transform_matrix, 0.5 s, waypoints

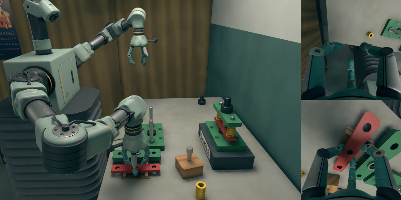R 399 -253 26, 0 1 -100, 0 100 1, 44, tips 0 -26 149, 25 20 150, -24 21 150. L 402 310 290, 0 -1 -100, 65 -76 1, 56, tips 0 36 146, 31 -18 146, -31 -18 146. Base. Camera 464 -913 563, -1 92 -38, 100 0 -3
right matrix: -1.000 0.000 0.002 0.399 0.000 1.000 0.009 -0.253 -0.002 0.009 -1.000 0.026; gripper: 0.044; thumb: 0.000 -0.026 0.149; index: 0.025 0.020 0.150; middle: -0.024 0.021 0.150
left matrix: 0.764 0.645 0.002 0.402 0.645 -0.764 -0.006 0.310 -0.003 0.006 -1.000 0.290; gripper: 0.056; thumb: 0.000 0.036 0.146; index: 0.031 -0.018 0.146; middle: -0.031 -0.018 0.146
base: 0.000 0.000 0.000

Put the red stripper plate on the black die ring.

right matrix: -0.996 -0.091 -0.002 0.402 -0.091 0.996 0.007 -0.240 0.001 0.007 -1.000 0.071; gripper: 0.029; thumb: 0.000 -0.008 0.143; index: 0.023 0.010 0.149; middle: -0.022 0.011 0.149
left matrix: 0.764 0.645 0.002 0.403 0.645 -0.764 -0.006 0.310 -0.003 0.006 -1.000 0.290; thumb: 0.000 0.035 0.146
